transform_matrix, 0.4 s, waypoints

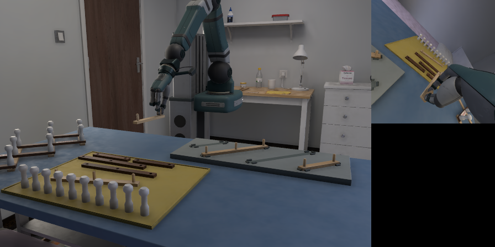R -25 -510 920, -4 -4 -100, -15 -99 5, 0, tips 15 36 124, 16 55 125, 7 44 69. Base. Camera 469 -1529 1127, -35 91 -22, 93 36 -1
matrix: 0.988 -0.146 -0.042 -0.025 -0.148 -0.988 -0.043 -0.510 -0.035 0.049 -0.998 0.920; gripper: 0.000; thumb: 0.015 0.036 0.124; index: 0.016 0.055 0.125; middle: 0.007 0.044 0.069
base: 0.000 0.000 0.000

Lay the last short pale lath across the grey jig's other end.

matrix: 0.988 -0.146 -0.042 -0.025 -0.148 -0.988 -0.044 -0.510 -0.035 0.049 -0.998 0.920; gripper: 0.001; thumb: 0.016 0.038 0.123; index: 0.017 0.052 0.124
base: 0.112 -0.001 -0.017
